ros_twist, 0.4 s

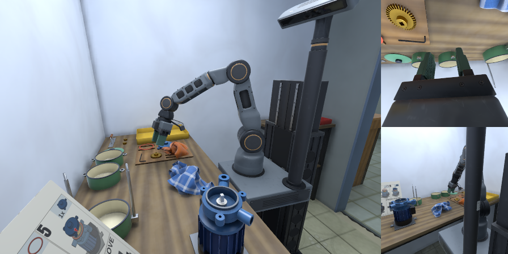R 492 -111 134, 37 13 -92, -32 95 1, 46. Base. Camera 510 679 445, -21 -93 -30, -97 23 -2

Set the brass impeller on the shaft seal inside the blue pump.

twist: {linear: {x: 0.047, y: -0.185, z: -0.112}, angular: {x: 0.06, y: -0.17, z: -0.39}}
gripper: {position: 0.046}
cmd_vel: {linear: {x: 0.000, y: 0.000}, angular: {z: 0.000}}
